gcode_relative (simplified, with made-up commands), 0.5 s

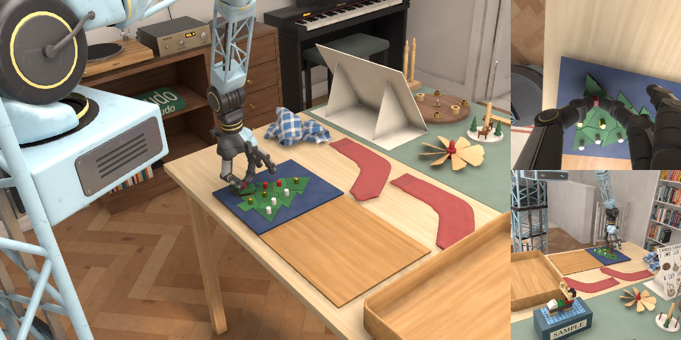R 699 212 57, 6 -1 -100, 98 -18 6, 6, tips 0 -15 175, 30 95 176, 0 14 178, -30 94 176. Camera -253 -632 861, 66 55 -52, 59 -80 -9

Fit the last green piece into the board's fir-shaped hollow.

G91 G1 X1.8 Y2.6 Z-3.4 A-6.9 B0.6 C-0.8 S0.0
